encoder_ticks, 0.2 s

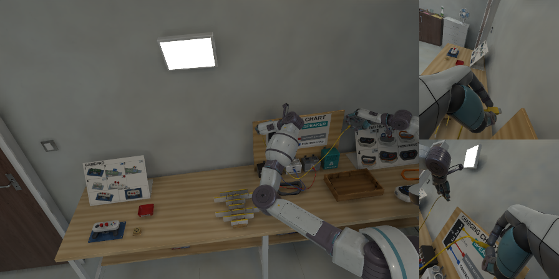R joints 113 49 -71 98 81 -29 8, 872 -79 1244, 46 45 -77, 55 54 64, 0, tips 25 45 133, 28 68 136, 9 56 79. L joints 108 40 -57 83 20 -103 135, 960 404 1244, 77 5 -63, 13 -99 8, 2, tips 22 -43 153, 25 -74 155, 9 -56 79. Torso joints 433. Base. Camera -423 718 2186, 82 0 -57, -8 -99 -12
3334,2602,1242,3160,2972,1712,2139,0,25,45,133,28,68,136,9,56,79,3279,2504,1404,2996,2277,879,3582,2,22,-43,153,25,-74,155,9,-56,79,433,0,0,2048

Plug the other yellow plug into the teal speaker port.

3335,2601,1241,3160,2969,1711,2141,0,26,50,131,29,63,133,9,56,78,3278,2506,1404,2996,2278,880,3582,0,26,-62,146,28,-53,147,9,-56,78,433,-2,-8,2046
